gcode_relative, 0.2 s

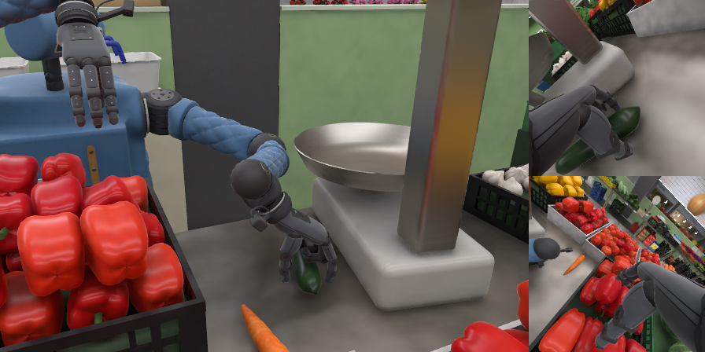R 522 83 350, 0 0 -100, 100 0 0, 96, tips 17 -13 122, 29 106 124, 6 107 125, -18 107 121. L 656 405 29, 0 0 -100, -28 -96 0, 42, tips 17 -7 124, 27 -86 125, 6 -44 75, -13 -40 67. Camera 1280 54 517, -85 36 -37, 39 92 0

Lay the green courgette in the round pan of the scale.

T2 G91 G1 X0.0 Y0.3 Z-2.0 A0.0 B0.0 C0.0 S42.0
